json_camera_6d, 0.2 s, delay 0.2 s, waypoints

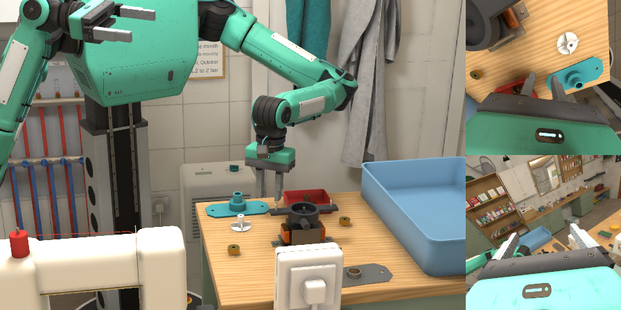R -186 -255 1268, 96 16 -22, -27 51 -82, 110. L 88 95 1568, 0 93 36, -90 -16 40, 33. Base. Camera 733, 0 -93 -37
{"right": {"position": [-0.186, -0.255, 1.268], "rotation": [0.022, -0.845, -0.534, -0.271, 0.509, -0.817], "gripper": 0.110}, "left": {"position": [0.088, 0.095, 1.568], "rotation": [-0.426, 0.329, -0.843, -0.905, -0.156, 0.396], "gripper": 0.033}, "base": [0.000, 0.000, 0.000]}

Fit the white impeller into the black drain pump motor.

{"right": {"position": [-0.187, -0.255, 1.268], "rotation": [0.021, -0.846, -0.533, -0.270, 0.509, -0.818], "gripper": 0.110}, "left": {"position": [0.021, 0.121, 1.532], "rotation": [-0.426, 0.325, -0.844, -0.905, -0.155, 0.397], "gripper": 0.033}, "base": [0.000, 0.000, 0.000]}
